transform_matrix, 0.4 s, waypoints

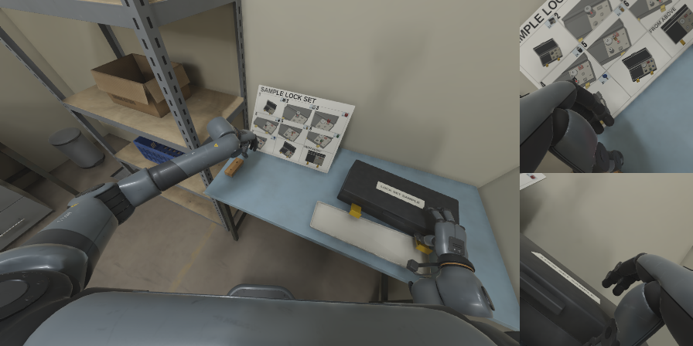R 365 -530 92, 64 -27 -72, 66 -28 70, 76, tips 17 0 124, 28 93 125, 6 93 125, -13 41 67. L 662 71 100, 7 -4 -100, -84 53 -8, 34, tips 17 -22 123, 26 -72 125, 6 -72 124, -15 -72 121. Base. Camera 125 3 644, 61 3 -79, 4 -100 0
right matrix: 0.387 0.663 0.641 0.365 0.922 -0.279 -0.268 -0.530 0.001 0.695 -0.719 0.092; gripper: 0.076; thumb: 0.017 0.000 0.124; index: 0.028 0.093 0.125; middle: 0.006 0.093 0.125; ring: -0.013 0.041 0.067
left matrix: -0.532 -0.844 0.072 0.662 -0.847 0.531 -0.040 0.071 -0.004 -0.082 -0.997 0.100; gripper: 0.034; thumb: 0.017 -0.022 0.123; index: 0.026 -0.072 0.125; middle: 0.006 -0.072 0.124; ring: -0.015 -0.072 0.121
base: 0.000 0.000 0.000

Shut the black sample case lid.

right matrix: 0.382 0.666 0.641 0.375 0.924 -0.277 -0.263 -0.520 0.002 0.693 -0.721 0.079; thumb: 0.017 0.001 0.124; ring: -0.013 0.040 0.066
left matrix: -0.532 -0.844 0.072 0.662 -0.847 0.531 -0.041 0.071 -0.004 -0.082 -0.997 0.100; gripper: 0.035; middle: 0.006 -0.071 0.124
